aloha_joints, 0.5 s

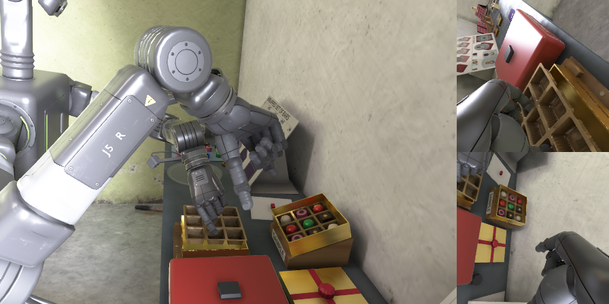R joints 76 68 -25 97 85 -90 -44, 499 -422 327, 44 -29 -85, 56 83 0, 72, tips 15 -12 123, 16 105 124, 6 44 75, -10 40 66, -21 39 60. L joints 76 8 -74 94 57 -66 -17, 479 -136 82, 41 4 -91, 1 100 5, 35, tips 15 -12 124, 15 -80 125, 6 -45 63, -10 -42 56, -22 -42 51. Torso joints 232. Base. Camera 362 -855 542, 18 92 -35, 98 -16 8
[1.333, 0.143, -1.289, 1.649, 0.992, -1.145, -0.289, 0.37, 0.015, -0.012, 0.124, 0.015, -0.080, 0.125, 0.006, -0.045, 0.063, -0.010, -0.042, 0.056, -0.022, -0.042, 0.051, 1.333, 1.182, -0.440, 1.699, 1.488, -1.570, -0.763, 0.75, 0.015, -0.012, 0.123, 0.016, 0.105, 0.124, 0.006, 0.044, 0.075, -0.010, 0.040, 0.066, -0.021, 0.039, 0.060, 0.232, 0.000, 0.000, 0.000]

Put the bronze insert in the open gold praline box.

[1.297, 0.163, -1.308, 1.658, 0.962, -1.117, -0.293, 0.21, 0.016, -0.021, 0.124, 0.016, -0.071, 0.125, 0.006, -0.045, 0.063, -0.011, -0.042, 0.057, -0.022, -0.042, 0.051, 1.333, 1.182, -0.440, 1.699, 1.488, -1.569, -0.763, 0.75, 0.015, -0.012, 0.123, 0.016, 0.106, 0.124, 0.006, 0.043, 0.075, -0.010, 0.040, 0.066, -0.022, 0.039, 0.061, 0.232, 0.000, 0.000, 0.000]
